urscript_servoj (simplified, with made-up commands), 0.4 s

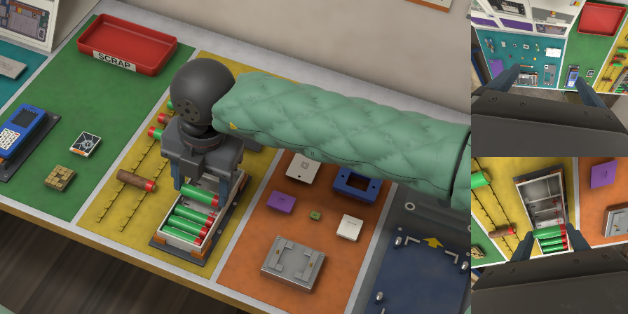R joints 110 21 -98 117 -74 81 -95, 578 97 61, 0 0 -100, 13 -99 0, 64. L joints 153 66 -134 92 112 -105 19, 676 605 303, 0 0 -100, 0 -100 0, 110. Torso joints 474. Camera 6 -255 932, 57 30 -76, 51 -86 5
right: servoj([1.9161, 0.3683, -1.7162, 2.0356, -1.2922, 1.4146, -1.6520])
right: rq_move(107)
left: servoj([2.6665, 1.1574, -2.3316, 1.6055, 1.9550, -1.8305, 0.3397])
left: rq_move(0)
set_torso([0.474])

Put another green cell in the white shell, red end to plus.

right: servoj([1.9001, 0.3666, -1.7279, 2.0433, -1.3205, 1.4001, -1.6422])
right: rq_move(130)
